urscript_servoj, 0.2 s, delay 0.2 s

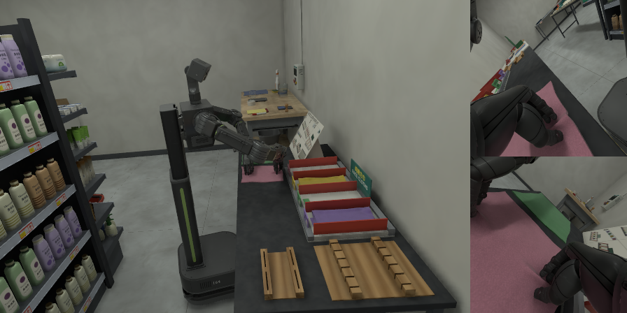R joints 60 43 -89 95 87 -38 -33, 475 -87 10, 1 3 -100, 24 97 3, 17, tips 12 13 105, 18 42 105, 3 44 106, -11 39 102, -24 41 92. L joints 67 28 -108 115 68 -36 -15, 297 -43 10, -1 -3 -100, 24 97 -3, 19, tips 13 -14 105, 17 -43 106, 3 -47 106, -11 -40 103, -23 -48 92. Torso joints 744. Base. Camera -75 -1665 782, 17 91 -37, 97 -22 -10
servoj([1.0522, 0.7581, -1.5498, 1.6628, 1.5196, -0.6646, -0.5806]) # right
rq_move(200) # right
set_thumb([0.012, 0.013, 0.105]) # right
set_index([0.018, 0.042, 0.105]) # right
set_middle([0.003, 0.044, 0.106]) # right
set_ring([-0.011, 0.039, 0.102]) # right
set_little([-0.024, 0.041, 0.092]) # right
servoj([1.1727, 0.4878, -1.8922, 1.9985, 1.1838, -0.6249, -0.2601]) # left
rq_move(196) # left
set_thumb([0.013, -0.014, 0.105]) # left
set_index([0.017, -0.043, 0.106]) # left
set_middle([0.003, -0.047, 0.106]) # left
set_ring([-0.011, -0.040, 0.103]) # left
set_little([-0.023, -0.048, 0.092]) # left
set_torso([0.744])
set_base([0.000, 0.000, 0.0000])

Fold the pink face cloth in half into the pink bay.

servoj([1.0492, 0.7563, -1.5505, 1.6562, 1.5222, -0.6635, -0.5869]) # right
rq_move(255) # right
set_thumb([0.016, 0.049, 0.093]) # right
set_index([0.016, 0.025, 0.097]) # right
set_middle([0.004, 0.033, 0.101]) # right
set_little([-0.023, 0.041, 0.092]) # right
servoj([1.1698, 0.4865, -1.8954, 1.9900, 1.1878, -0.6215, -0.2677]) # left
rq_move(255) # left
set_thumb([0.015, -0.045, 0.095]) # left
set_index([0.016, -0.027, 0.099]) # left
set_middle([0.004, -0.037, 0.102]) # left
set_ring([-0.011, -0.039, 0.103]) # left
set_little([-0.023, -0.040, 0.092]) # left
set_base([0.000, 0.000, 0.0001])
